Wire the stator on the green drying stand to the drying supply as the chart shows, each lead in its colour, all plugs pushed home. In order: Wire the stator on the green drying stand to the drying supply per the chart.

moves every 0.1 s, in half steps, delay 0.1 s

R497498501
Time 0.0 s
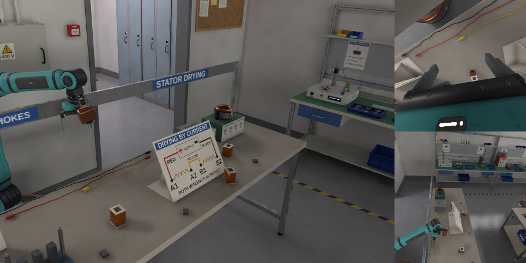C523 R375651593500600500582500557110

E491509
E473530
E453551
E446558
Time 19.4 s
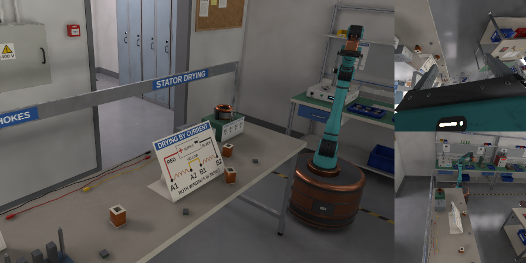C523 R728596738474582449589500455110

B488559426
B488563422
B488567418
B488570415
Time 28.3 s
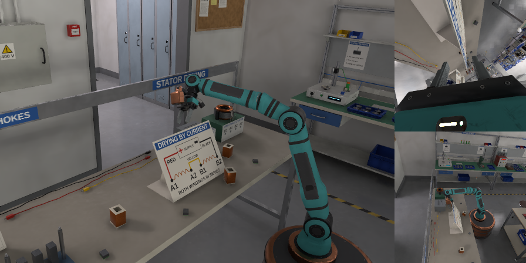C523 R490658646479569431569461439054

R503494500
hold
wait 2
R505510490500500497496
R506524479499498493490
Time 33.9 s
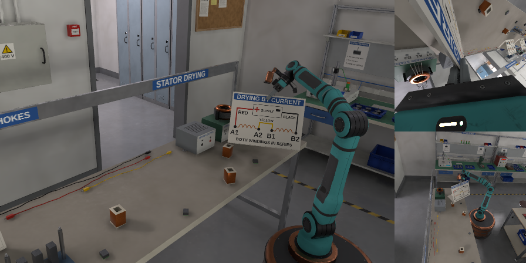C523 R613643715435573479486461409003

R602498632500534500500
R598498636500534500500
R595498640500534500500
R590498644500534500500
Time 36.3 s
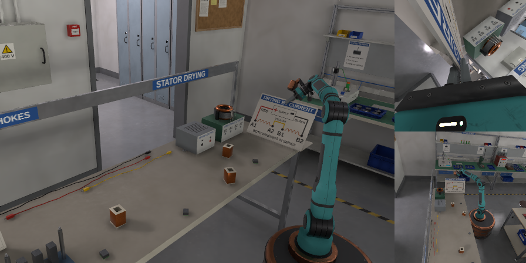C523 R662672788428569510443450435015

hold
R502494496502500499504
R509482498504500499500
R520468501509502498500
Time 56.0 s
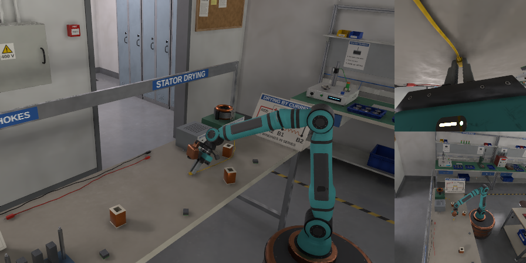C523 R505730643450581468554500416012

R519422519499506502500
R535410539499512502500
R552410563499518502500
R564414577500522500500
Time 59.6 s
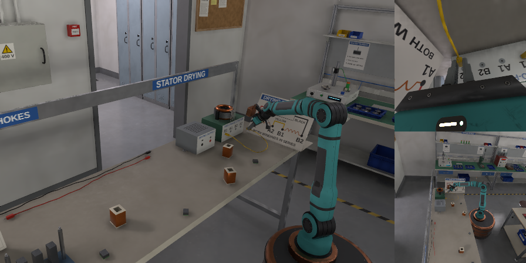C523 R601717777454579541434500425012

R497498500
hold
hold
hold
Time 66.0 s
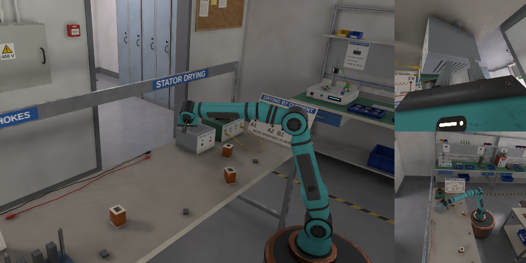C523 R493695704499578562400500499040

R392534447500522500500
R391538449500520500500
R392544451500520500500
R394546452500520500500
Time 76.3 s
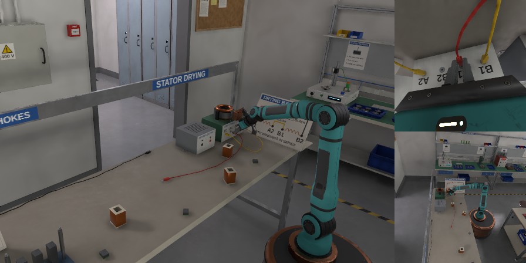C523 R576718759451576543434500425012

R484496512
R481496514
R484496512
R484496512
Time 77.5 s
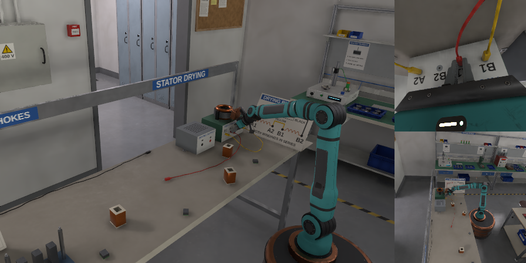C523 R573718761452576543433500425012

R500496497501500501528
hold
R505486493
R512472489
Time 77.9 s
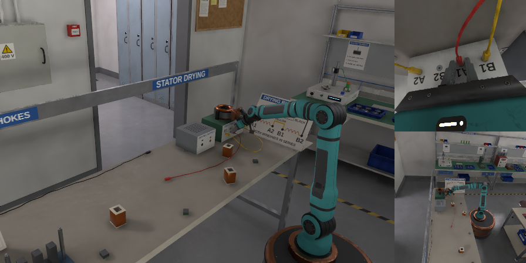C523 R573718761451576543433500425033

R524450479
R527436468500498500500
R513430443499492499500
R489436419499482499500
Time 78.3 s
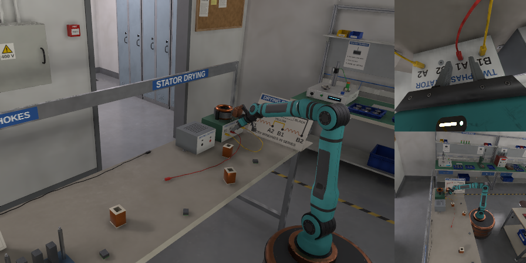C523 R576711758451575543434500425040

R455456399499474498500
R430478392499468498500
R414492389498466497500
R410500389498466497500
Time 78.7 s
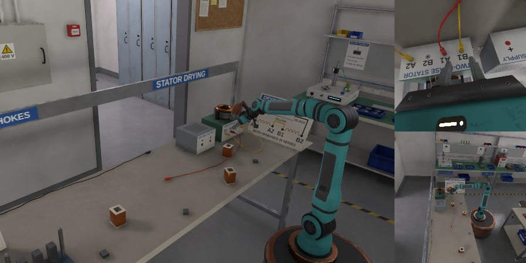C523 R571702743446576536444500417040

R411498388498466497500
R412498386499464498500
R413498386499464498500
R412498387497464499500
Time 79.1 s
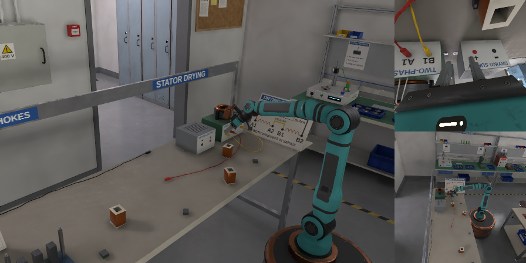C523 R555702724442578525462501408040

R412498387497464499500
R411498388498464499500
R414498387498464499500
R415498387499464496500
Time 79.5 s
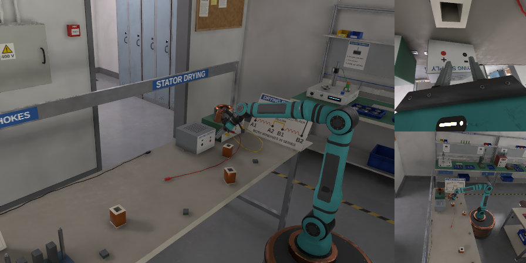C523 R539702704440579511482501402040

R413496388500464498500
R414498388500464498500
R414498389498466498500
R416498389498466498500
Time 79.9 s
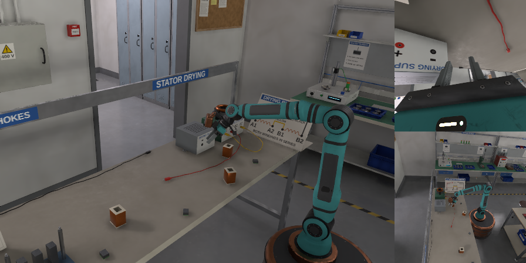C523 R524702685440580499504501400040

R415498388498466498500
R415498387498464498500
R415496388500464498500
R416498391500464498500
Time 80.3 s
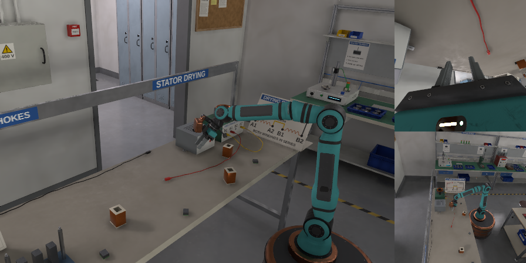C523 R509702665443581487524501403040

R418498391501466498500
R423498397499468497500
R436496414498472499500
R453496435498478499500
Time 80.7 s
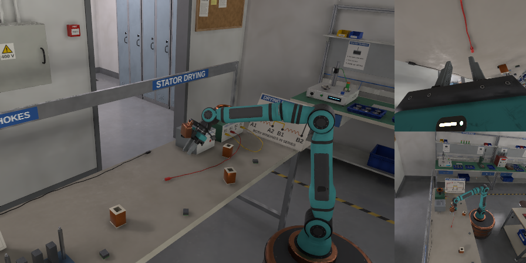C523 R495702646449583476543501410040

R474498463
hold
hold
hold
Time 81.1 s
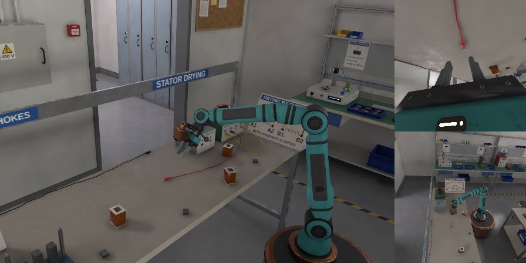C523 R488702638452583471552500414040

hold
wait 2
R504498500
hold
hold
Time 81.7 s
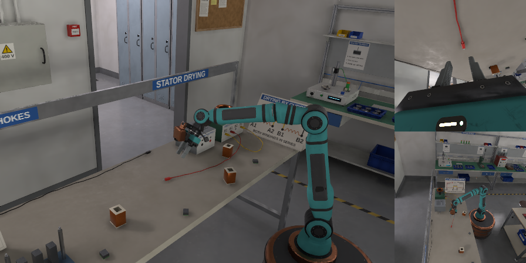C523 R488702638452583471552500414040

hold
R492510493
R482526484
R468550471
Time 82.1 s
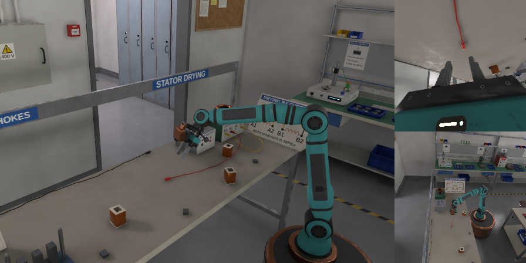C523 R488703638452583471552500414040

R459564463
R453572458
R450576456
R457576462
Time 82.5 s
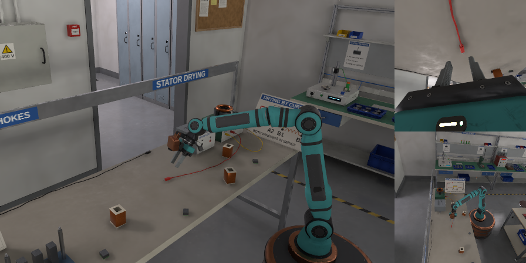C523 R480715631452583471552500414040

R468572471
R482558484
R491544492
R498524496
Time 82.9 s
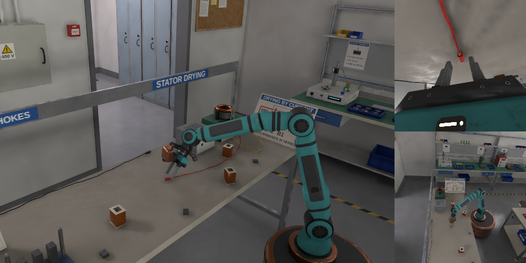C523 R474728627452583471552500414040

R501508498
hold
R503496499500498500496
hold
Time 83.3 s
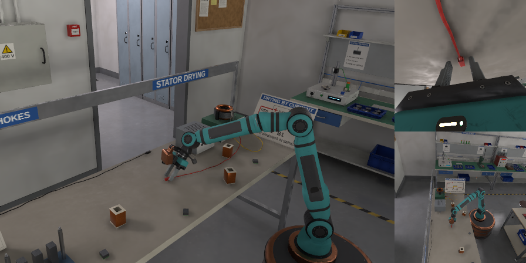C523 R474730626452583471552500414040

hold
hold
R503496499502500501464
hold
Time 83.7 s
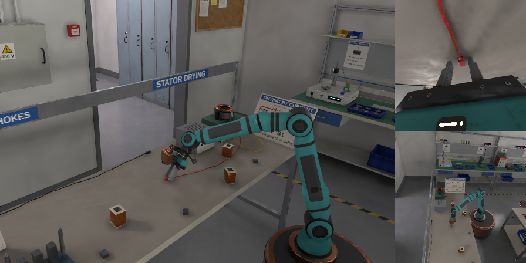C523 R474730626452583470553500415025

hold
hold
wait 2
R503472499
R507448504500502500500
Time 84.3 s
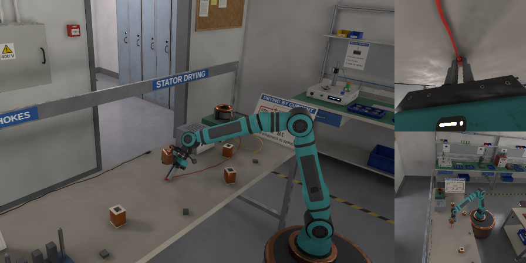C523 R474730626452583471553501415012

R525426525499514502500
R546426547499526502500
R568436570499538502500
R580448580499544502500
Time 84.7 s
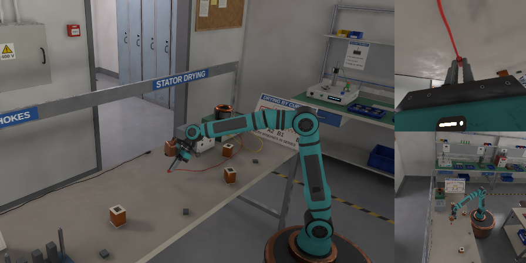C523 R478719631449582475544500410012

R584456586500546500500
R585460587500546500500
R584462589502548501500
R585466590502548500500
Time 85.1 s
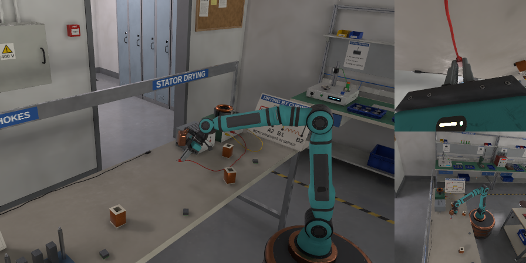C523 R492711646444582489518499402012

R584470591502548500500
R582476594502548500500
R578484596502548502500
R577490599502548502500
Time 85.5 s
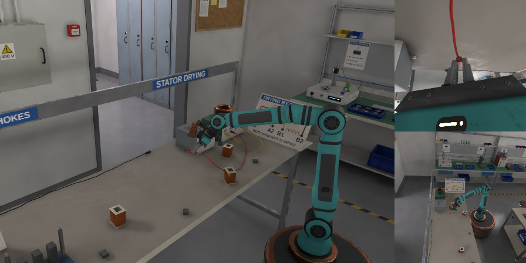C523 R507706663442582506489500401012

R577500600502548500500
R576504604502548500500
R575512605502548499500
R575514606501548502500
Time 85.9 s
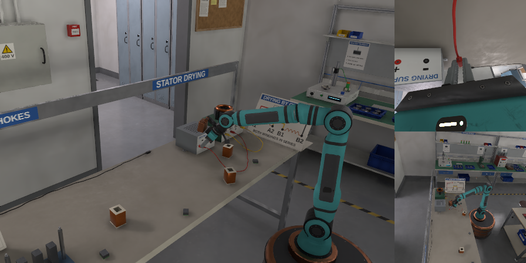C523 R520707680446581522461500408012

R573518605501546502500
R571522603502542499500
R560528592502530499500
R548534579502518499500
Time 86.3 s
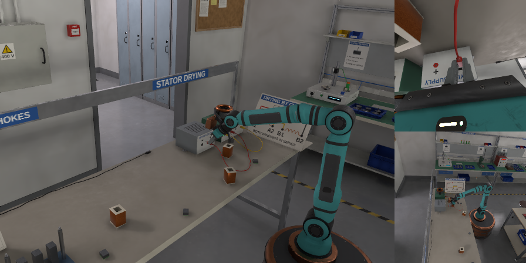C523 R532710698453581536438499421012

R536536563
R529530549502504499500
R518518530
hold
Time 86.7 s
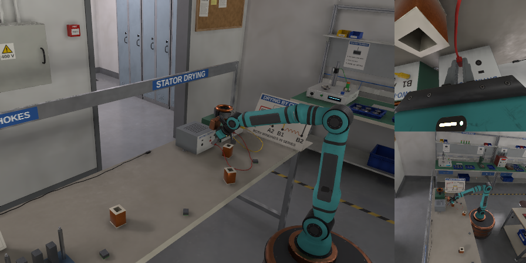C523 R538716710456581539434500425012

hold
hold
R505500512
R510502523
R512504532
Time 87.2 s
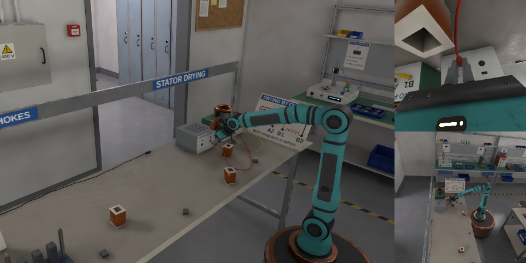C523 R539717711456581539434500425012

R512504532
R507502523
R503500513
R500498506
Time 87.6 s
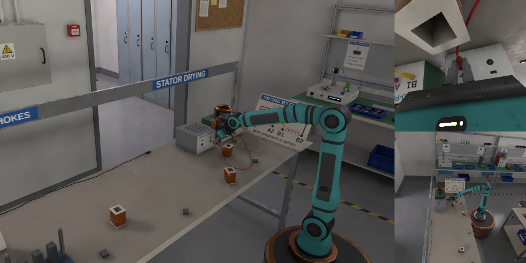C523 R540718716456581539434500425012

R497498503
R494498505
R493498507
R490496509
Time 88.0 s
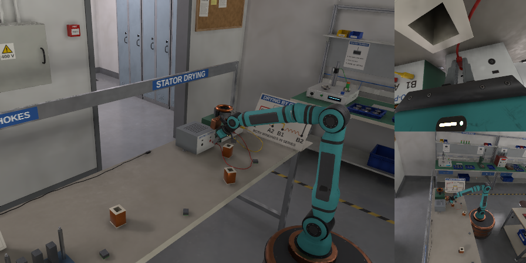C523 R540718717456581539434500425012

R487496512
R485496516
R483496517
R485496516
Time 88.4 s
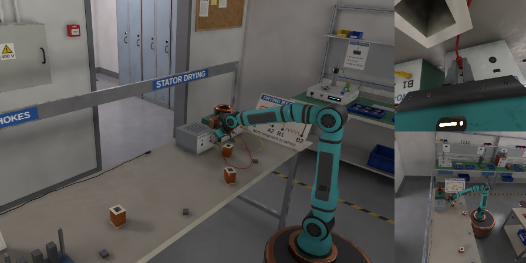C523 R538718719456581539434500425012

R483498515
hold
hold
R494498505
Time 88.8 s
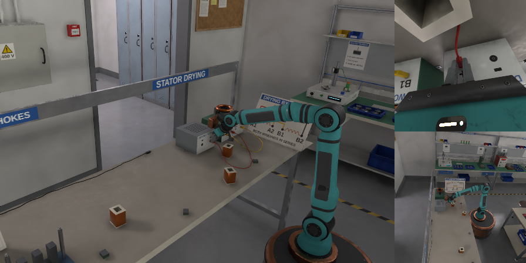C523 R537718720458582537434500425012

R497498503
R500498500
R501498499
hold
hold
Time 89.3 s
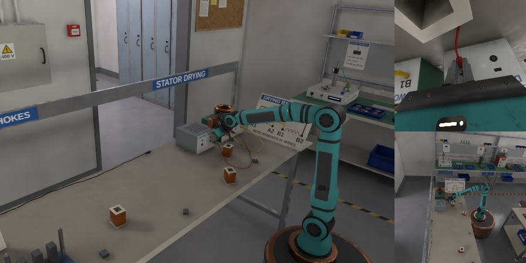C523 R537718720457582538434500425012

R500498500501500501528
R500496500
R504486496
R515472490
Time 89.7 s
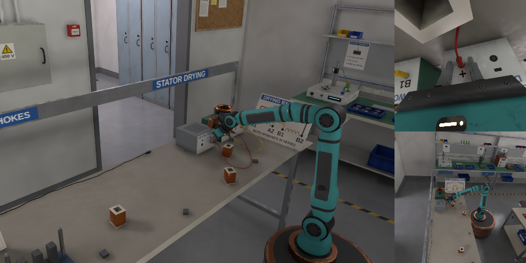C523 R536718720456581539434500425040

R525452480
R529440469500502500500
R513438448500510500500
R489450427500518500500
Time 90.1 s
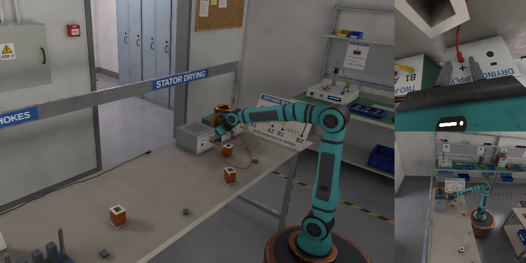C523 R540712717456581539434500425040

R456480416501526501500
R430506414501532501500
R411522419501536501500
R400522426502536501500
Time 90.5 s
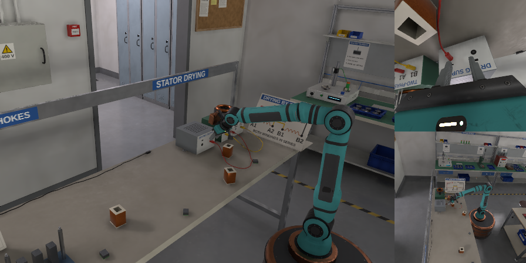C523 R534707704461580545424500435040

R393514436502534501500
R386506450502532501500
R381498466501530503500
R376492477501528503500
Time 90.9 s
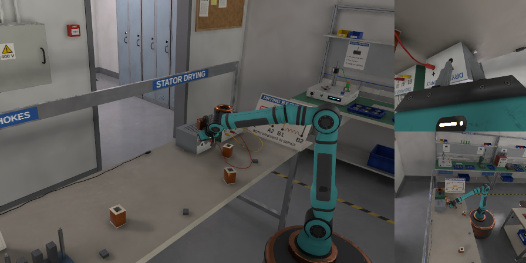C523 R515710692472580553412500453040

R375486487501526503500
R375484493502524501500
R375486496502524501500
R375490496502524501500
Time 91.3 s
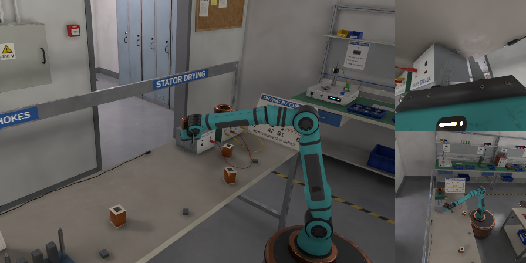C523 R493709689481579558405500468040

R375496499502526501500
R376502502502528500500
R374506504502528500500
R375510508502530502500
